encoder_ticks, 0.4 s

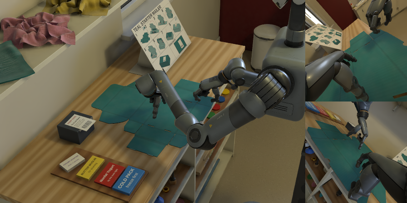R joints -22 13 -33 135 -8 -64 8, 413 -106 45, 15 4 -99, 93 34 15, 29, tips 18 15 108, 27 77 109, 6 44 75, -13 40 67. L joints 37 23 -30 88 63 -79 -41, 584 40 55, -1 2 -100, -15 99 2, 70, tips 17 12 122, 29 -105 124, 6 -44 75, -13 -40 67. Torso joints 737. Base. Camera -135 1408 1248, 38 -70 -60, -89 -45 -5
1792,2194,1674,3584,1962,1317,2142,29,18,15,108,27,77,109,6,44,75,-13,40,67,2463,2309,1705,3050,2765,1148,1584,70,17,12,122,29,-105,124,6,-44,75,-13,-40,67,737,0,0,2048

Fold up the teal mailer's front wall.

1749,2190,1652,3563,1923,1362,2167,29,18,15,108,27,77,108,6,44,75,-13,41,67,2456,2298,1691,3021,2762,1171,1553,71,17,12,122,29,-105,124,6,-44,75,-13,-40,67,737,0,0,2048
